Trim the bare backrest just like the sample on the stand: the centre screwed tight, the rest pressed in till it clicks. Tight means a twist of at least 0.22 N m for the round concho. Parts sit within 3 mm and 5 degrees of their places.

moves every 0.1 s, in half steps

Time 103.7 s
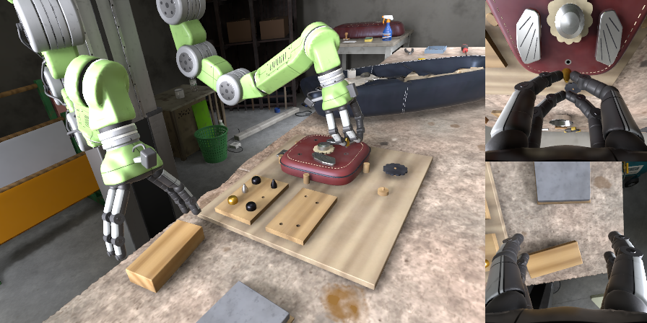C528 R452587358519595473432493427126t518426647i518574647m482574647r482426647e400564430 L559595439527594479561500579009t518513646i518488646m482495646r482505646e486567495

L499512504
hold
L498500501
hold
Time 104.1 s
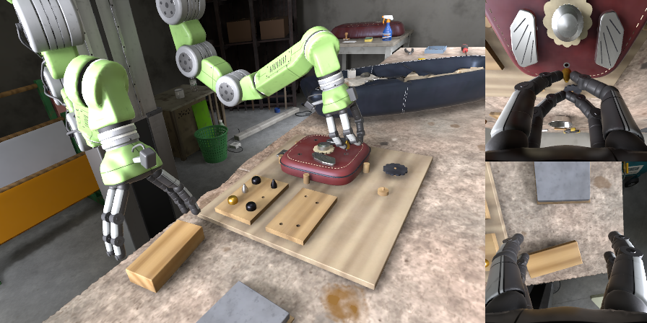C528 R452587358519595473432493427126t518426647i518574647m482574647r482426647e400564430 L559596439528594479561500580009t518513646i518488646m482495646r482505646e485567496

hold
hold
L499500502
L501504502
L501508502
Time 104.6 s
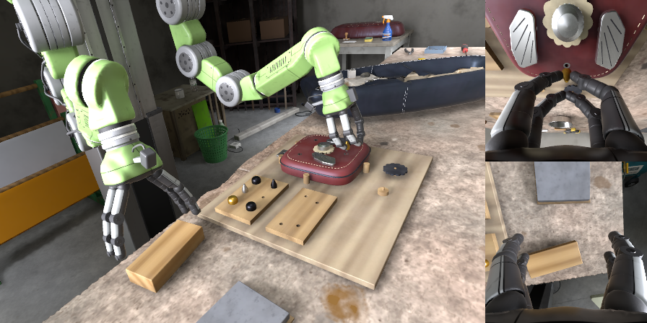C528 R452587358519595473432493427126t518426647i518574647m482574647r482426647e400564430 L560597439528594479561500579009t518513646i518488646m482495646r482505646e485568496

L499508502
L499508502
L498508501
L498508501
